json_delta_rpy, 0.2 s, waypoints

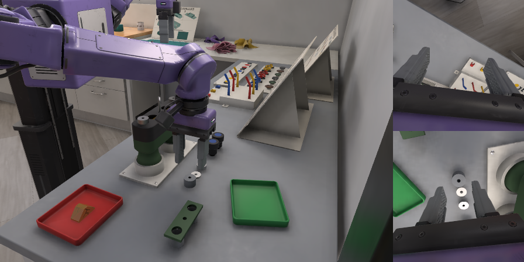R 485 -376 921, -1 0 -100, -95 30 1, 45. L 345 98 1114, 0 0 -100, 0 100 0, 94. Base. Camera 546 -909 1269, -8 89 -46, 99 10 2

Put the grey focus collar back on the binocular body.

{"right": {"position": {"x": -1.0, "y": 0.0, "z": -27.6}, "rotation": {"roll": 0.0, "pitch": -0.3, "yaw": -0.2}}, "base": {"forward": 0.0, "left": 0.1, "turn_left": 0.0}}
